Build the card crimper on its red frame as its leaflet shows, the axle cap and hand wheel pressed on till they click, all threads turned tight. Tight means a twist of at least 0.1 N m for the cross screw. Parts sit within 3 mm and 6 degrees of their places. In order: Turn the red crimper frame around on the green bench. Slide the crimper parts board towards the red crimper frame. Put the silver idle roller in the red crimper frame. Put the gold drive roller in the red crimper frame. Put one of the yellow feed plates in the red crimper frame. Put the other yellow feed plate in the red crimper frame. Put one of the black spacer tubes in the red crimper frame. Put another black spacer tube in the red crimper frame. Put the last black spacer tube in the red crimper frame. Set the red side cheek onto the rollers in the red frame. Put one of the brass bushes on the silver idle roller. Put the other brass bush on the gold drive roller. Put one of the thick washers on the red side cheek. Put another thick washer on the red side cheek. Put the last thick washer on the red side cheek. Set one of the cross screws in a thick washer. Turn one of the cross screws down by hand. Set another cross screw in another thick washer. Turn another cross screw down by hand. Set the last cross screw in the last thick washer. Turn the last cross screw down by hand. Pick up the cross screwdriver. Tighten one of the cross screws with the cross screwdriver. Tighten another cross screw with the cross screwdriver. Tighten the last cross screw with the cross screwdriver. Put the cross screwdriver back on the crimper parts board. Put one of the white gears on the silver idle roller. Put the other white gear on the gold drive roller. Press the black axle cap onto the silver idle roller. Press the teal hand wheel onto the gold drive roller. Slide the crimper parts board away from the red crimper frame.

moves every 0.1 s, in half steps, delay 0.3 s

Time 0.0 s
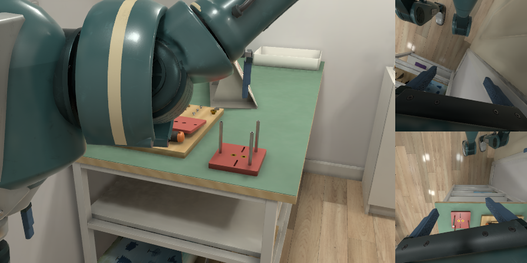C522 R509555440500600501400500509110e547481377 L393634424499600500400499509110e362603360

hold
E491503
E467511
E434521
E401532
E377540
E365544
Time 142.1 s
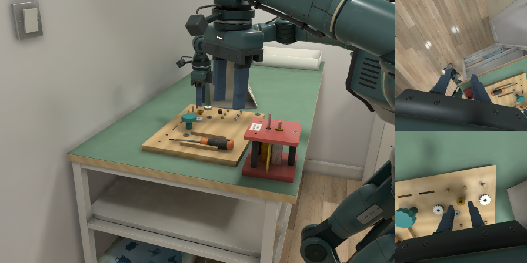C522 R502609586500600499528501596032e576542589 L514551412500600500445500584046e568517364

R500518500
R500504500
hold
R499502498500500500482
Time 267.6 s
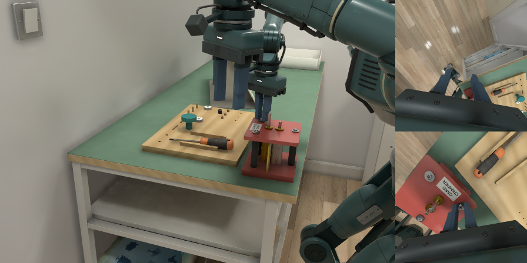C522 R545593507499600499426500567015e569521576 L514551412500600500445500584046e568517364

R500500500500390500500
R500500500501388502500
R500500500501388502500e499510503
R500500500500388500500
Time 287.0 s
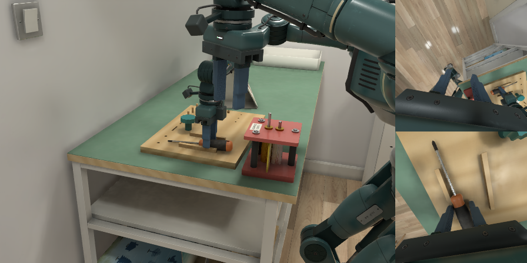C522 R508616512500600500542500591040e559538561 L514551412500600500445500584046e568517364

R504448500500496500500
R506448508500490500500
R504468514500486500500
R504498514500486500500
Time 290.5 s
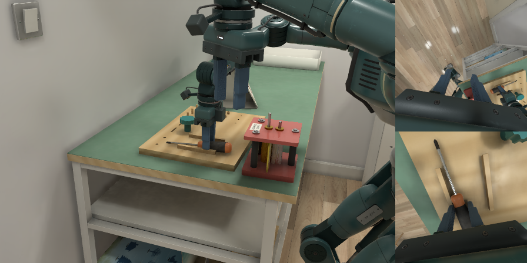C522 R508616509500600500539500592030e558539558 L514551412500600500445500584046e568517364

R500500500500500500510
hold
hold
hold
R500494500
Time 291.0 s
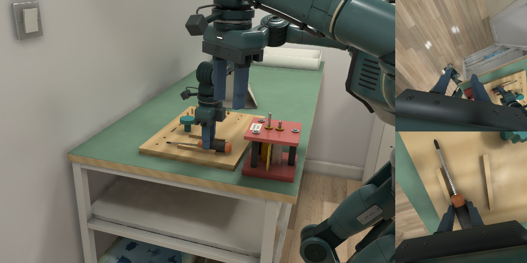C522 R508616509500600500539500592036e559539559 L514551412500600500445500584046e568517364

R500474496498500501500
R500454496
R503448505500494500500
R505458515500488500500
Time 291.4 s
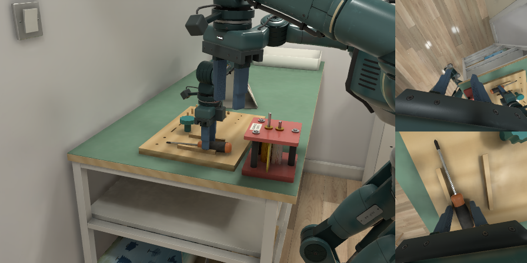C522 R508615509500600500539500592040e559538559 L514551412500600500445500584046e568517364

R505484515500486500500
R505508511499488498500
R503516505
R501512502500498500500
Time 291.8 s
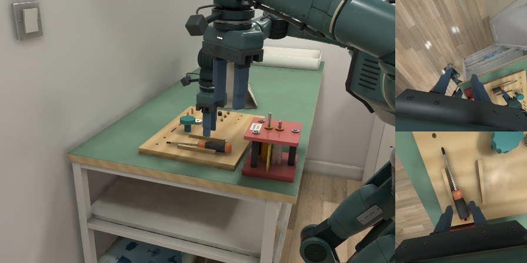C522 R508605510499600499534501594040e560533561 L514551412500600500445500584046e568517364

hold
R500502500
hold
hold
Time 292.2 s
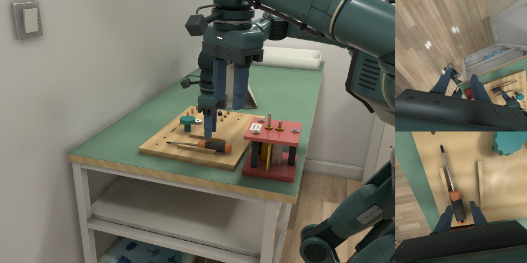C522 R509607511500600499530501595040e560534563 L514551412500600500445500584046e568517364

R495514485500498500500
R491528471
R492536477
R496534491
R498522492500512500500
R499512487500522500500
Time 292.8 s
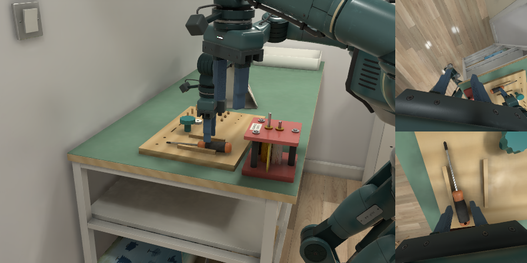C522 R508611508500600499529501596040e559536560 L514551412500600500445500584046e568517364

R500514485500516500500
R500518487
R501524493
R503528492496500500474
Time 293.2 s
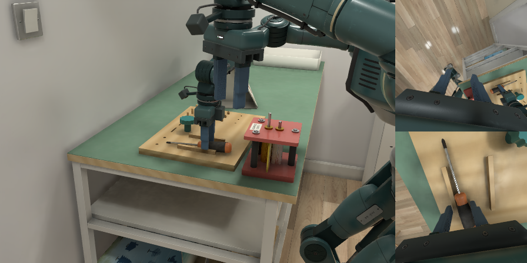C522 R507615507500600501537499593042e558539557 L514551413500600500446500584046e568517364

R500520491
hold
R501520493
hold
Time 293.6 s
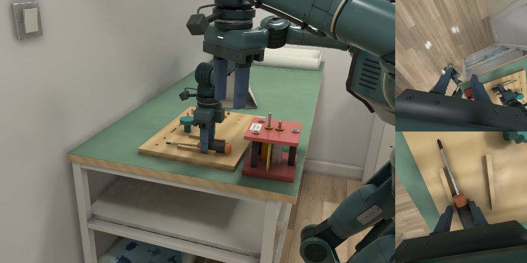C522 R507616507500600501539499592038e558540556 L514551412500600500445500584046e568517364

hold
R497502499500500500500
hold
hold
hold
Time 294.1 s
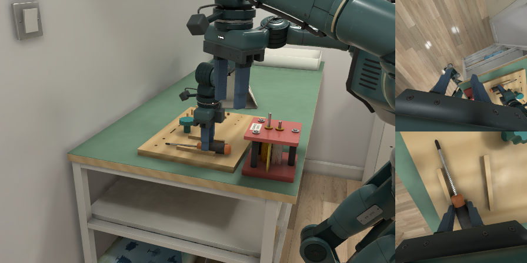C522 R507616506500600500539500592030e558540556 L514551412500600500445500584046e568517364

R500500500500500500500
hold
hold
hold
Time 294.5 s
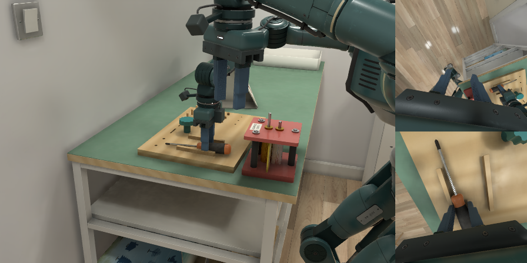C522 R507616506500600500539500592030e558540556 L514551412500600500445500584046e568517364

R500500500500500500510
hold
hold
hold
R500494500
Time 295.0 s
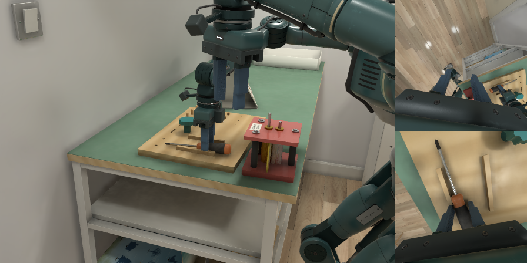C522 R507616506500600500539500592038e558539556 L514551412500600500445500584046e568517364

R500474496498500501500
R500454496
R503448503500494500500
R505456511500488500500
R505486515500486500500
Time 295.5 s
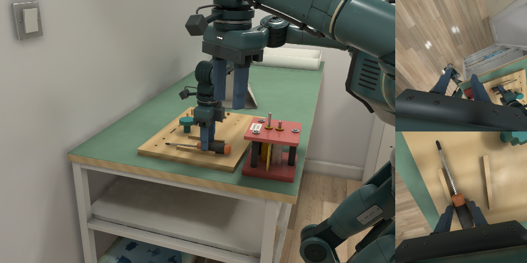C522 R507613506500600500539500592040e558538557 L514551412500600500445500584046e568517364

R504510514500488500500
R503518507
R501512502
hold
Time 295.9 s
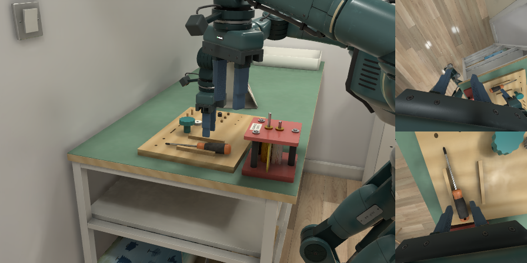C522 R508605508499600500532501595040e559534560 L514551412500600500445500584046e568517364

hold
R499502498
R495514485
R492526473
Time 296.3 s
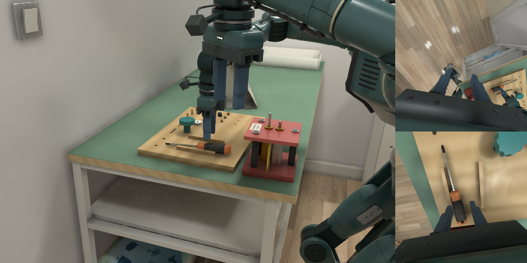C522 R508608509500600500530500596040e559535560 L514551412500600500445500584046e568517364

R494534478
R498534492500504500500
R499522494500514500500
R496512486500520500500
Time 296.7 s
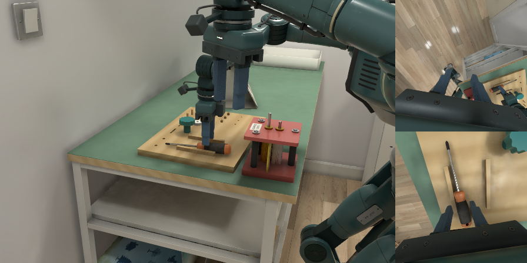C522 R507611505500600500529500596040e558537557 L514551412500600500445500584046e568517364

R497512484498516501500
R500518487
R501524493
R501524493497500499475
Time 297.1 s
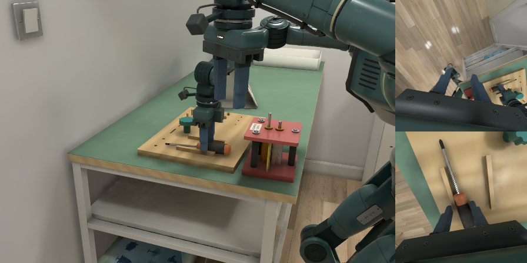C522 R506615504500600501539499592041e557539555 L514551412500600500445500584046e568517364

R501520493497500499500
hold
hold
hold
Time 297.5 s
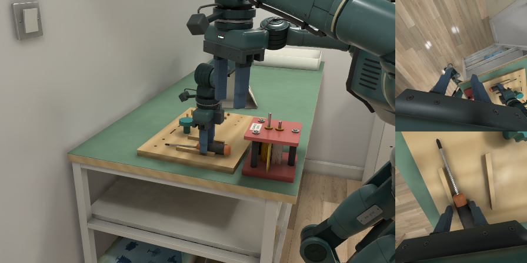C522 R506616504500600501541500591037e557540554 L514551412500600500445500584046e568517364

hold
R500514496
R501506497
R502500499
R503496501
R504494509
R507494519
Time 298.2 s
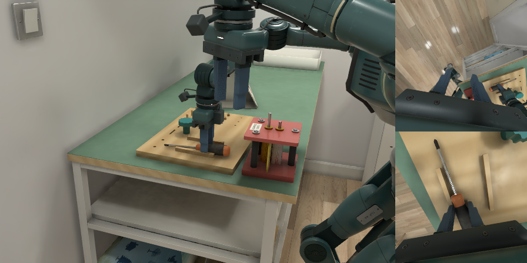C522 R506616504500600500541500591031e557540554 L514551412500600500445500584046e568517364

R508498523
R507500521
R504502514
R501504506500500500511
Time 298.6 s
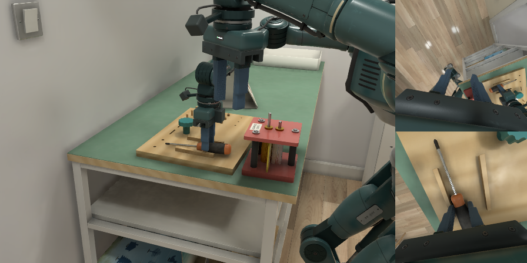C522 R507615506500600499541500591031e558540557 L514551412500600500445500584046e568517364

R500504500
hold
hold
hold
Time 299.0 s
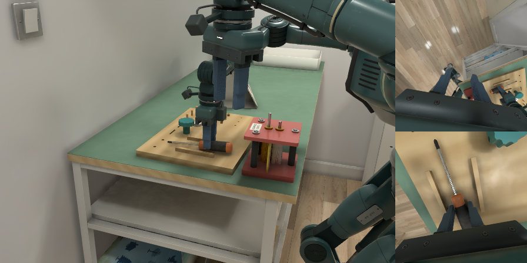C522 R508615509500600499541500591031e559539560 L514551412500600500445500584046e568517364

hold
hold
hold
R499506498500490500500
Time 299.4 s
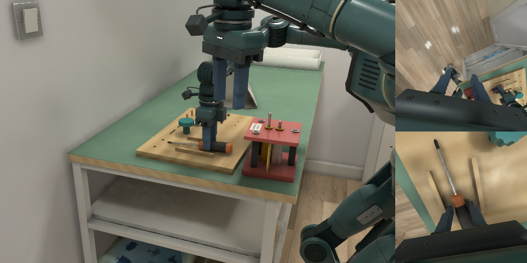C522 R508616509500600499541500591042e559539560 L514551412500600500445500584046e568517364

R501512497500482500500
R501514497500486500500
R500510500
hold
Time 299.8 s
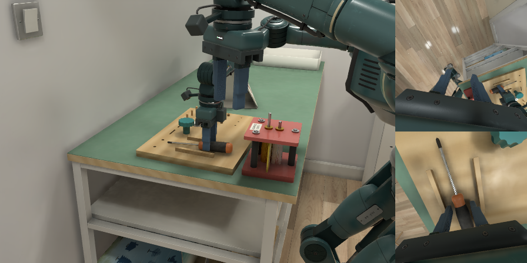C522 R508616508500600499536500593042e559540559 L514551412500600500445500584046e568517364

hold
R500502500500500500474
hold
hold
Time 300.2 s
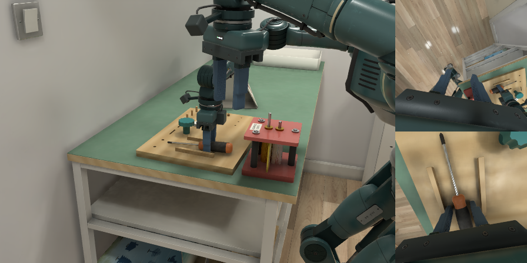C522 R508618508500600499532500595042e559541559 L514551412500600500445500584046e568517364

hold
hold
hold
R500480500 L505498531508530503500
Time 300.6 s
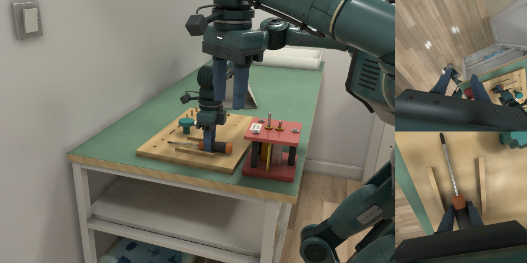C522 R508618508500600499532500595030e559541559 L514551412500600500445500584046e568517364

R500456500 L511494561519562507500
R501434502 L514494573521572508500
R500422500 L515494570525570511500
R500418500 L512496569534564517500
R500418500 L511496566544558524500
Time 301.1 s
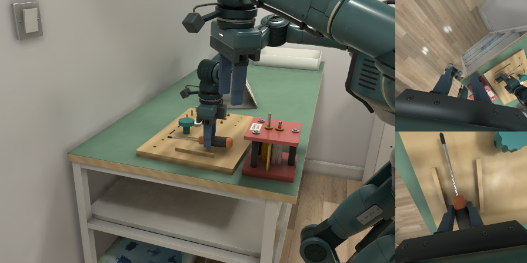C522 R508612508500600499532501595030e559539560 L515550421498600509472491596046e567518364

R500418500 L512496563547554525500
R500418500500502500500 L512496563549552526500
R504422500500508500500 L509496562550546532500e526534475
R511426499502518499500 L509496558553538537500e533538471
